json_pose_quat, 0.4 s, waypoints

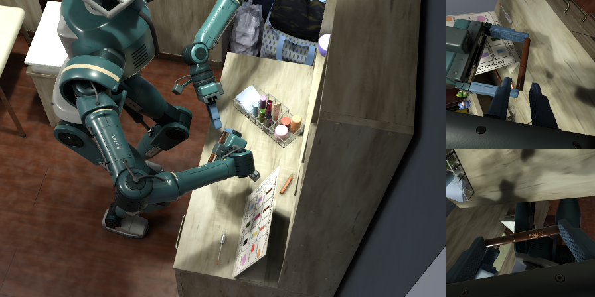R 382 -197 131, -40 58 -71, -31 -81 -49, 102. L 363 -140 170, 42 -62 -67, -33 58 -75, 26. Base. Camera 556 -1139 1722, -9 51 -86, 98 18 1
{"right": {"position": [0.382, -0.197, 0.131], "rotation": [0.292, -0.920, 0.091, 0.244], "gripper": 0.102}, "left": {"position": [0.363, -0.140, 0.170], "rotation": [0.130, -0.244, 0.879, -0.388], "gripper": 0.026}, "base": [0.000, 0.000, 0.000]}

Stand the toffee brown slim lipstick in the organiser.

{"right": {"gripper": 0.090}, "left": {"position": [0.377, -0.161, 0.145], "rotation": [0.124, -0.241, 0.881, -0.387]}}
